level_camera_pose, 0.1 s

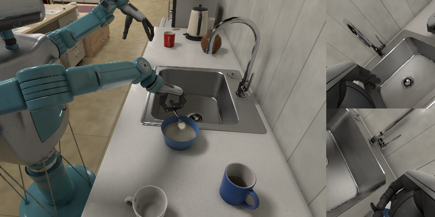R 59 486 607, 18 98 -13, 95 -14 28, 0, tips 18 36 106, 19 54 108, 6 38 69. L -104 311 907, 0 100 0, -100 0 8, 96, tips 15 12 123, 21 -106 124, 4 -106 125. Camera 560, 2 61 79, 100 -3 0
R515621402518598487595486528000t500500500i500500500m500500500 L474578477500600500400500508096t500500500i500500500m500500500

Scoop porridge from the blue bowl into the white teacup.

Rt500505498i500496497
